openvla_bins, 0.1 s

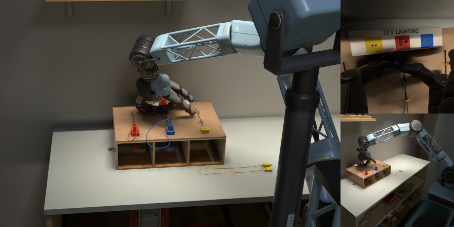R -34 -12 1924, 16 65 74, 99 -14 -9, 7, tips 0 -16 158, 30 110 168, 0 14 160, -30 109 168. Base. Camera 985, 2 -89 -45

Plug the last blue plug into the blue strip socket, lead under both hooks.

133 128 129 128 128 128 0 128 128 128 128 128 128 128 128 128 128 128 128 128 128 128
